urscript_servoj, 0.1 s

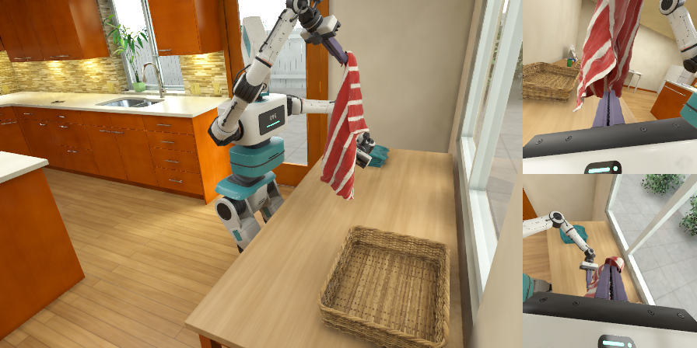R joints 131 15 -62 46 113 -100 -25, 488 -29 1427, 31 63 -71, 95 -27 18, 3. L joints 83 44 -110 86 12 53 -94, 474 14 981, -7 -100 -6, -91 4 41, 2. Torso joints 335. Base. Camera 983 -1164 1558, -57 71 -42, 80 59 -8
servoj([2.2948, 0.2661, -1.0904, 0.7989, 1.9695, -1.7419, -0.4377]) # right
rq_move(249) # right
servoj([1.4570, 0.7717, -1.9246, 1.5070, 0.2089, 0.9253, -1.6478]) # left
rq_move(251) # left
set_torso([0.335])
set_base([0.000, 0.000, 0.0000])

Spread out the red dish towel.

servoj([2.3047, 0.2941, -1.1106, 0.8933, 1.9331, -1.7074, -0.3054]) # right
rq_move(244) # right
servoj([1.4604, 0.7975, -1.9137, 1.5333, 0.1873, 0.9053, -1.6859]) # left
rq_move(255) # left
